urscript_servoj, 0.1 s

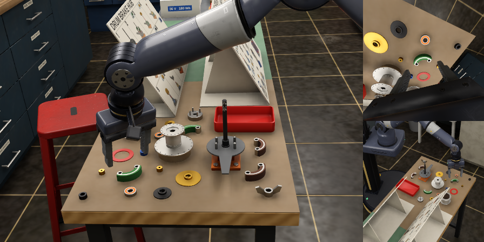R joints 20 62 48 -13 60 -123, 655 -267 63, 9 -24 -97, 95 32 1, 73. Torso joints 518. Camera 682 545 573, -16 -86 -48, -97 22 -7
servoj([0.3537, 1.0904, 0.8457, -0.2321, 1.0437, -2.1491])
rq_move(86)
set_torso([0.518])

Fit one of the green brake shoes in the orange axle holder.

servoj([0.3504, 1.0909, 0.8472, -0.2423, 1.0417, -2.1408])
